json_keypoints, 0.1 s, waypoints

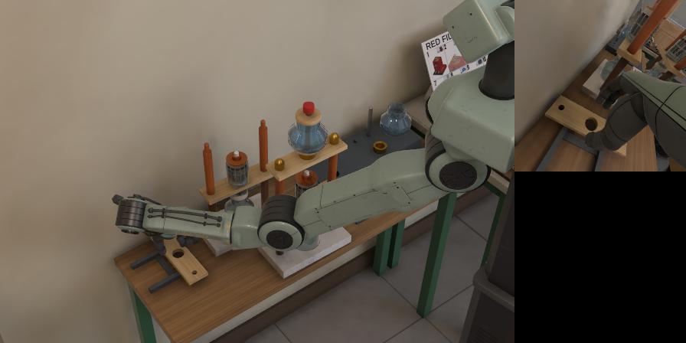R 664 257 73, 15 -3 -99, -16 -99 0, 64, tips 20 14 149, 31 97 150, 8 97 150, -13 48 80. Base. Camera -410 994 1509, 53 -51 -68, -71 -71 -2
{"arm": {"points": [645.1, 259.9, 191.8, 670.4, 298.0, 73.1, 657.0, 215.2, 73.3], "thumb": [19.5, 14.4, 148.7], "index": [31.1, 97.5, 150.0], "middle": [8.4, 97.3, 150.3], "ring": [-13.3, 48.1, 79.6]}, "base": [0.0, 0.0, 0.000]}

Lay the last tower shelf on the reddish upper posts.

{"arm": {"points": [645.8, 259.7, 179.5, 670.3, 298.5, 60.8, 657.1, 214.8, 61.0], "thumb": [19.6, 14.5, 148.7], "index": [31.1, 97.7, 150.0], "middle": [8.3, 97.3, 150.2], "ring": [-13.4, 48.1, 79.7]}}
